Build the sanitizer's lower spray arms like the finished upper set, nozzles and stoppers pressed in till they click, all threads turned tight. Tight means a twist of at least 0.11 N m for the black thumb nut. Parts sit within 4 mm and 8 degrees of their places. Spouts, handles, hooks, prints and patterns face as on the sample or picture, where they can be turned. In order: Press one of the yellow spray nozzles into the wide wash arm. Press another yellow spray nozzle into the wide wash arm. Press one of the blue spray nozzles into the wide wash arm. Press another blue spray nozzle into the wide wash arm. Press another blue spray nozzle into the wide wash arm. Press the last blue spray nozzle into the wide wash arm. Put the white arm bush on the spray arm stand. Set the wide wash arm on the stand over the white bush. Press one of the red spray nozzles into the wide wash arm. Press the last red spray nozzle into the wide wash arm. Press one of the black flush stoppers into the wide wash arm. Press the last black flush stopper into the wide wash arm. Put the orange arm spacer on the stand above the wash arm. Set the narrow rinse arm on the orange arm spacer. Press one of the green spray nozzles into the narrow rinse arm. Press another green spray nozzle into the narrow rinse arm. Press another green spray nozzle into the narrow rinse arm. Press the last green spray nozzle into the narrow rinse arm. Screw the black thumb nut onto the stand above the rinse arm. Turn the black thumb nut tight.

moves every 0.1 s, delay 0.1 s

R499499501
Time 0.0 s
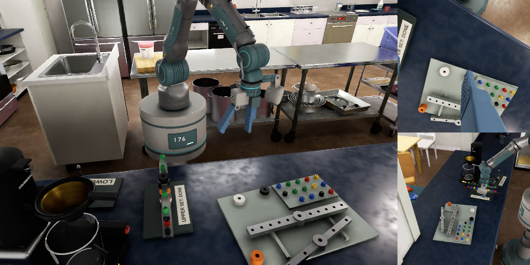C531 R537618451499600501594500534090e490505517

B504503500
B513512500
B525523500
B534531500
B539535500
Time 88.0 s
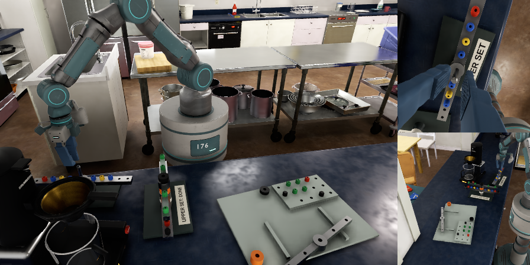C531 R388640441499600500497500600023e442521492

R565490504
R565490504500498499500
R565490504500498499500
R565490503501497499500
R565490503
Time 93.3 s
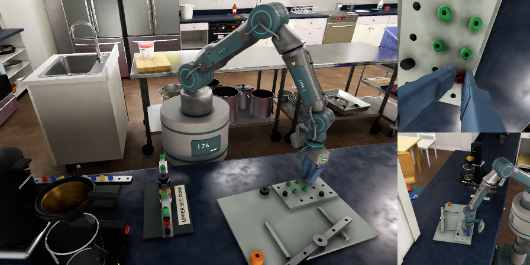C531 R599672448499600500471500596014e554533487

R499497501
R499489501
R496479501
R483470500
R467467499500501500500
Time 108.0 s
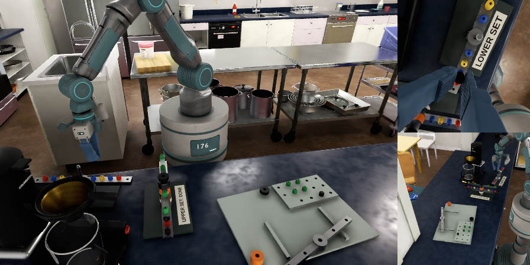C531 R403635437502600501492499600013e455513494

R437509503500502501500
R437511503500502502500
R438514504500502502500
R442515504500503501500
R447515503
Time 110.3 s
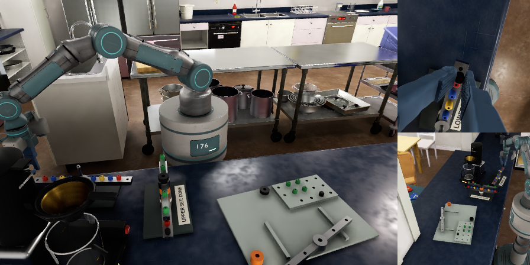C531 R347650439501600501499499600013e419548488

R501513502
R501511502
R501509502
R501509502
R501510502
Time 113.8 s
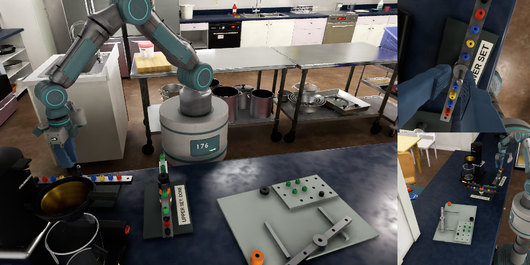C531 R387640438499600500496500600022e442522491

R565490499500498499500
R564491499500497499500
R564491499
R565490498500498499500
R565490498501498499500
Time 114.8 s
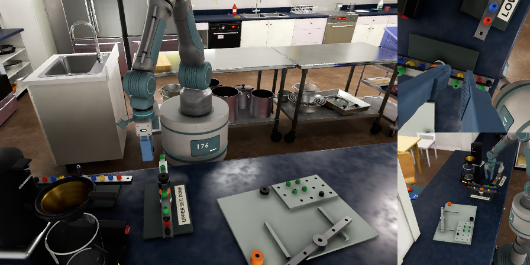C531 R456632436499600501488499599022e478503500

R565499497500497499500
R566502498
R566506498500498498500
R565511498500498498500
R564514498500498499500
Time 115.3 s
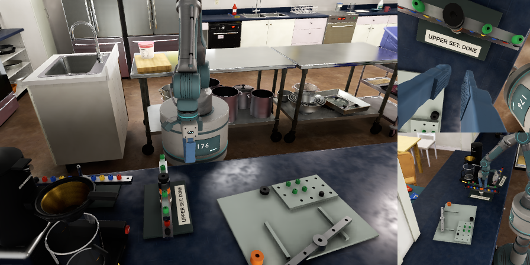C531 R490634434499600501484499599022e491502500

R564515498500498499500
R564515498499497498500
R563516498
R563515498500498499500
R564515497500498499500
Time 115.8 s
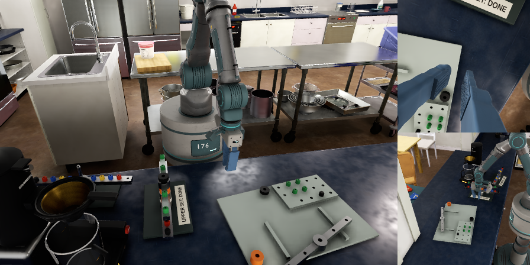C531 R524643433499600500480499598022e505506493

R564516498500498499500
R564516498500498499500
R564516498500497499500
R564516497
R563515497500498498500
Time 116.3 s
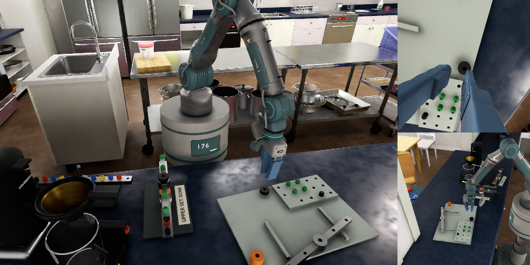C531 R557651432498600501476499597022e524515486

R563515498499498498500
R562516498499498499500
R559515498500498499500
R553513498500498499500
R544511498
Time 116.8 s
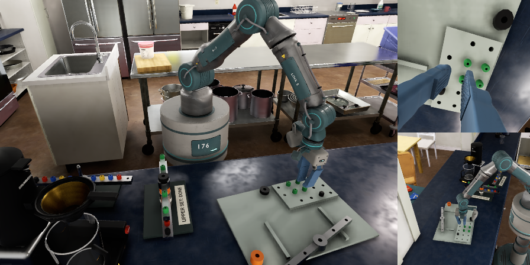C531 R590660431498600501473499596022e543529482

R536510498500498498500
R526509498
R516508500
R508505500
hold
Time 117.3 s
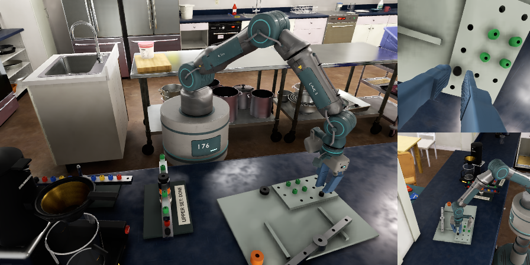C531 R605665430499600501471499596022e553539480

hold
hold
hold
hold
R497498500
hold
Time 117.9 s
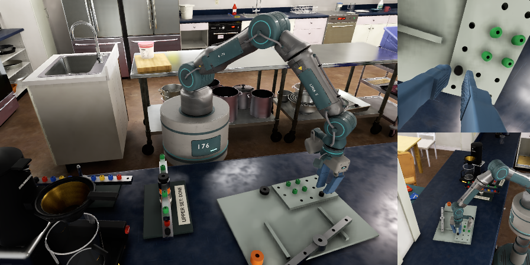C531 R605665430500600501471499596022e554540480

hold
hold
R498505500
R498511500
R498513500
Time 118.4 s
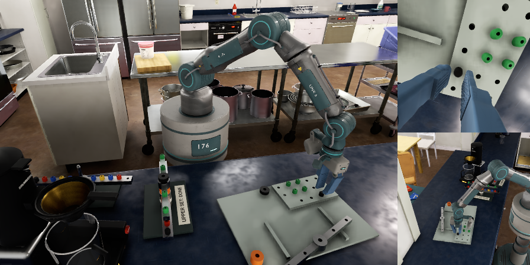C531 R605667429500600501471499596022e554540480

R498511500499500500500
R499507500
R499502499500500500478
R499500499
R499499500
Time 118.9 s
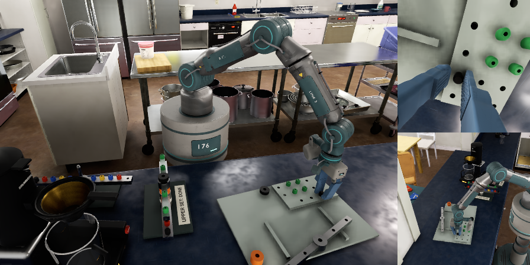C531 R605672429499600500471500596019e555543478

hold
R499497501
R498489501
R495479501
R479473502500501500500
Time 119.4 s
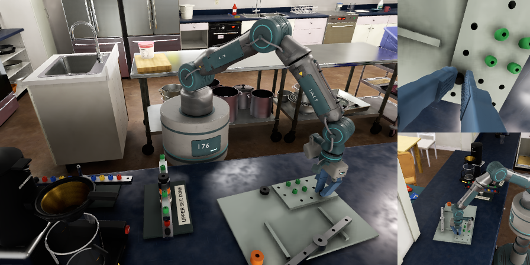C531 R605669429499600500471499596013e555542478

R461473503500502500500
R446476504500503500500
R438480504500503501500
R436482505500503501500
R436482505500503501500
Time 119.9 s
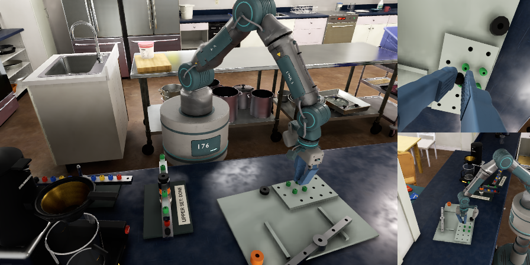C531 R580657430500600500475500597013e541527482

R436481505501503501500
R435482505501503501500
R435482504500503501500
R436482504500503501500
R436481505500503501500
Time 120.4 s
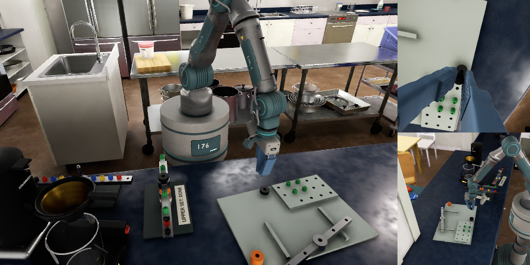C531 R546648433500600500480500598013e520513487

R435482505500503501500
R435482505500503501500
R436482504
R436481504501503502500
R436482504501503502500
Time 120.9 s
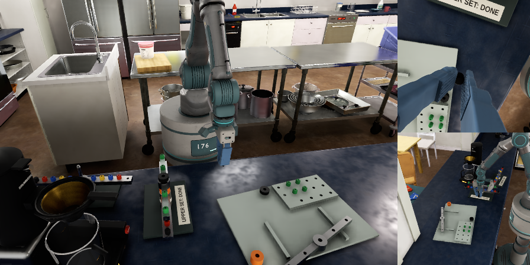C531 R513639435501600500485500599013e502504496

R436482504500503501500
R436482505500503501500
R435484505500503502500
R435488504500503502500
R434493504500503502500
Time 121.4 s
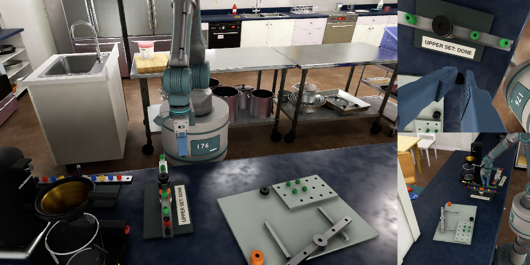C531 R479630437501600500491500600013e489501505

R434498505500503501500
R434503505500503501500
R437508505501503502500
R446521504501502502500
R457532503500502502500
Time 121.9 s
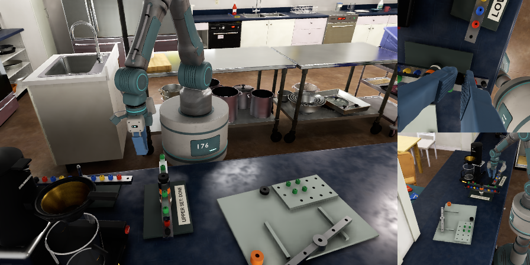C531 R445632440501600501496499600013e476503502

R468534502
R475529502499501501500
R483522502
R489516502
R495508501
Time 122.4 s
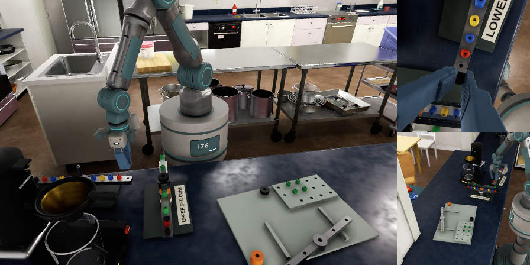C531 R430648440501600500498500600013e464510492

hold
R501499501
R501499501
hold
hold
R502499501
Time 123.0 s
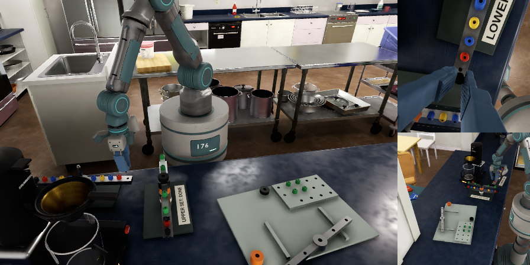C531 R429649440500600500498500600013e462512491

R502499502
hold
hold
hold
R501507502501500500500
R501516502
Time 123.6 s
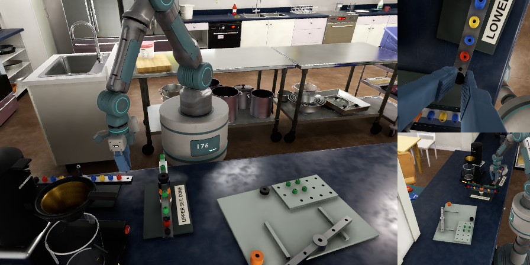C531 R430650440500600500498500600013e462512491

R501518501
R501514502
R501510502
R501509502
R501510502
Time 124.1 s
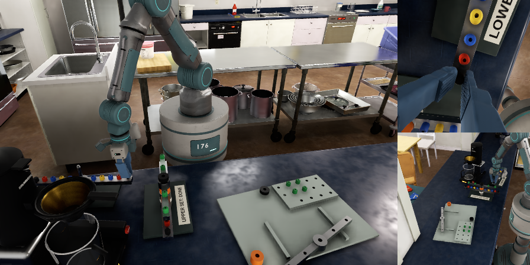C531 R430658441500600501498499600013e459516486

R501510502
R501510502
R501514503
R502518503
R502521503
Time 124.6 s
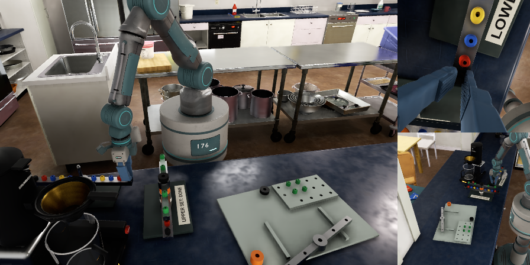C531 R430661441499600500498500600013e458518484

R502521503
R501518503
R501505502
R501493501
R501492500
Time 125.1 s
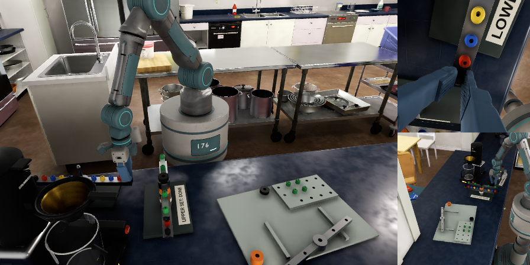C531 R430661441500600500498500600013e458518484

hold
hold
hold
R500497502
R500497502500500501510
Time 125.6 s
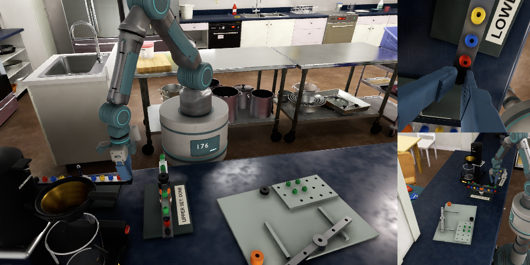C531 R430659440501600501498499600013e458517485

hold
R501498501
hold
hold
hold
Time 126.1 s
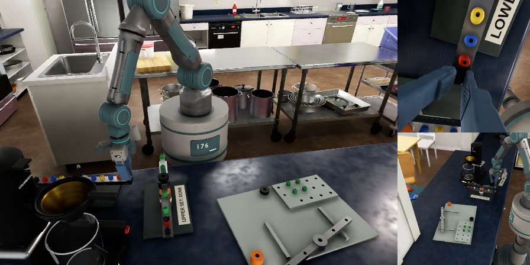C531 R430659440501600501498499600022e459517485

R500498501
R500493502
R501485502500500500523
R508472497
R516462491499499500500
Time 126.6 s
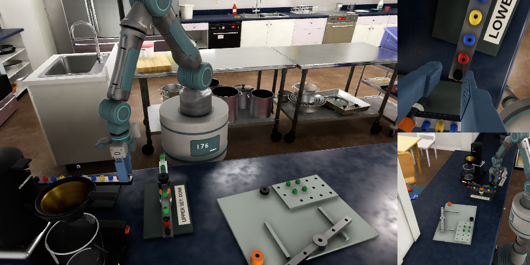C531 R430655440500600501498499600046e460515487

R526455484499498500500
R535454478500497500500
R543463472501497500500
R548476469500497499500
R552488466500496499500
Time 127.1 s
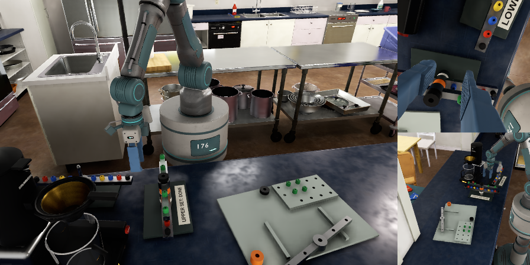C531 R448634429499600501494499600046e473507494

R554496465500496499500
R555500464500496499500
R555500465499496499500
R556501465499496499500
R555504465499496499500
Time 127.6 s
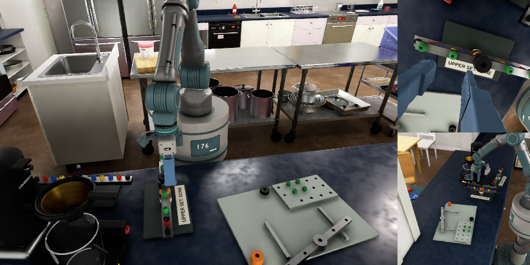C531 R476632409499600501487499599046e485510485

R553514465499496499500
R550524467500496499500
R549530468500496499500
R549532469499496500500
R548533470498496500500
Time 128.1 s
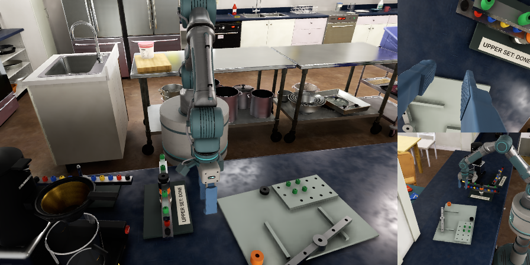C531 R503643391499600502479498598046e497522469

R547532470499497499500
R544531471499497499500
R541529474499497499500
R535524478499497499500
R528520482
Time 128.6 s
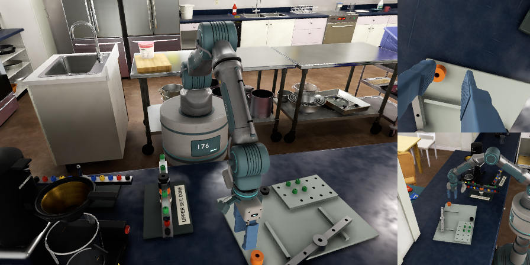C531 R527658375499600502474498596046e510542454

R519517488499499499500
R512513493499499500500
R505507497
hold
R500499501
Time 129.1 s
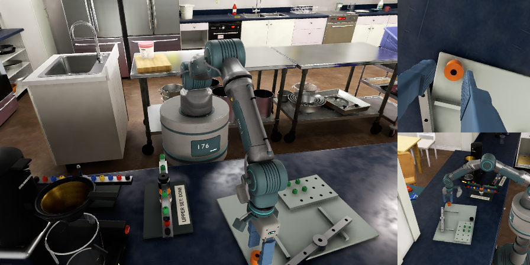C531 R535666370499600501472498596046e515553449

hold
R500500501
R500507502499500499500
R500514503
R499517503
R500516502
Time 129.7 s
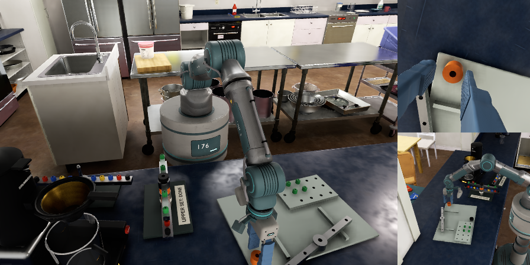C531 R535669370500600500472500596046e515554449

R500510500
R501502498500500500460
R501498499500500500460
R500499501500500500460
R500499502500500500460
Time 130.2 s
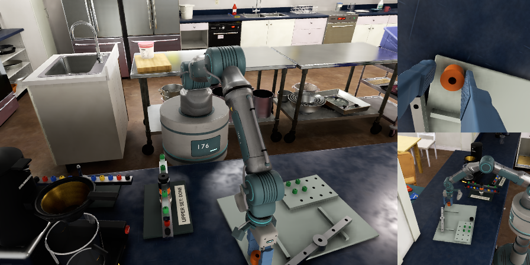C531 R535674370500600501472499596043e516558447

R500499501500500500490
R500499501500500500490
R500497501500500500490
R500490502
R498480502
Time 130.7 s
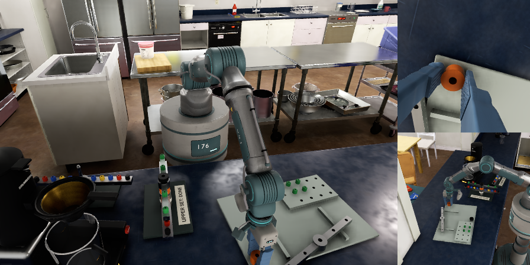C531 R535673370500600501472499596033e516558447

R488469507
R476462512500501500500
R464461519500502500500
R457463522500502500500
R454464524500502500500
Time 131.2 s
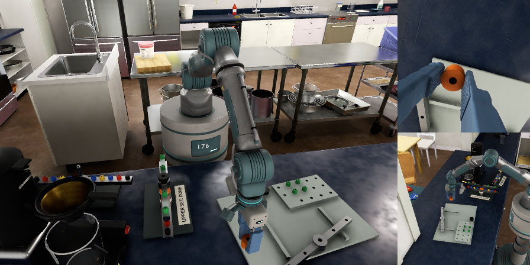C531 R526658374500600500473500596033e510543454

R453464524501503501500
R453464524501503501500
R453464524501503501500
R453464524
R453465524501502500500
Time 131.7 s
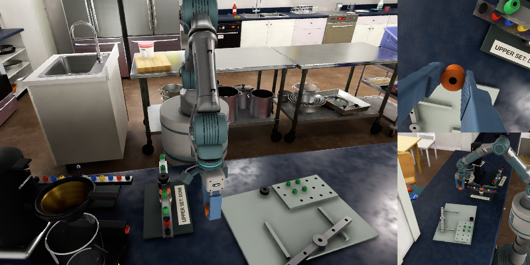C531 R501640387501600500478500598033e496524467

R453466524501503500500
R452468525501503501500
R449478527500503501500
R446490528500503501500
R444500528501503501500
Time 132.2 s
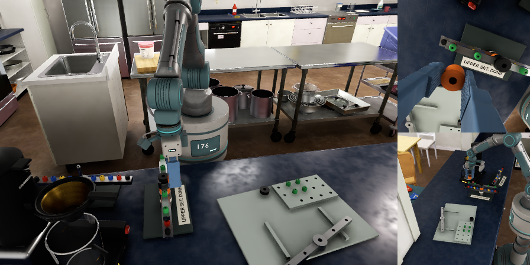C531 R475624400501600500483500598033e485513481

R445505528501503501500
R445508528500503501500
R445508528500503501500
R445508529500503501500
R445509529500503501500
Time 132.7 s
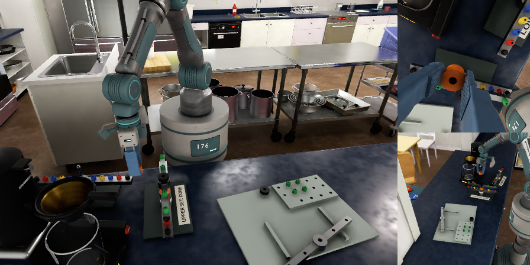C531 R445627414501600500488500599033e473510488

R445509528500503501500
R445509528501503501500
R445509528501503501500
R446509528500503501500
R450507526500503501500
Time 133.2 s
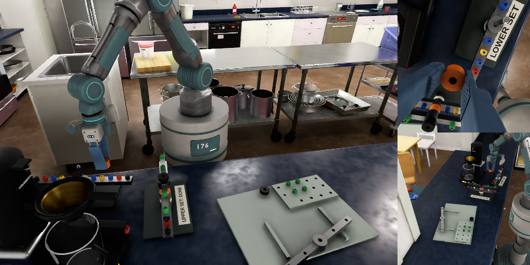C531 R415632429502600501494500600033e459513491

R455507524500503501500
R462506520
R469506516500501501500
R478505512500501501500
R485506508
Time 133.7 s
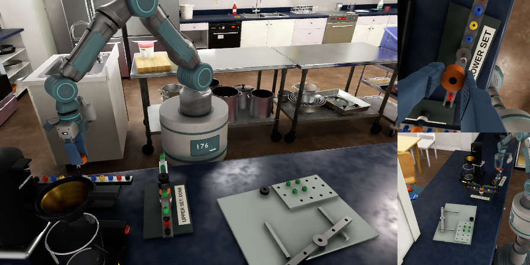C531 R392637440501600500498500600033e447517494

R493503505
hold
hold
R501498501500501500500
hold
